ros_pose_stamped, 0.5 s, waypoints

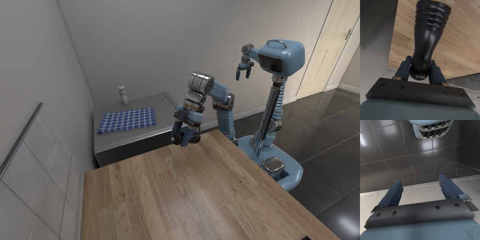R 424 -201 931, 0 0 -100, 0 100 0, 94. L -137 627 1003, -16 49 -86, -94 -33 -2, 46. Camera -575 806 1405, 77 -33 -55, -41 -91 -4
right_pose: {position: {x: 0.4243, y: -0.2015, z: 0.9311}, orientation: {x: -0.001, y: -1.000, z: 0.000, w: 0.001}}
right_gripper: {position: 0.0940}
left_pose: {position: {x: -0.1374, y: 0.6269, z: 1.0032}, orientation: {x: -0.788, y: 0.555, z: 0.214, w: 0.160}}
left_gripper: {position: 0.0459}

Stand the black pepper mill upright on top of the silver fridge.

right_pose: {position: {x: 0.4246, y: -0.2022, z: 0.9308}, orientation: {x: -0.001, y: -1.000, z: 0.000, w: 0.001}}
left_pose: {position: {x: 0.0549, y: 0.6977, z: 1.0322}, orientation: {x: -0.619, y: 0.613, z: 0.328, w: 0.365}}
left_gripper: {position: 0.0360}
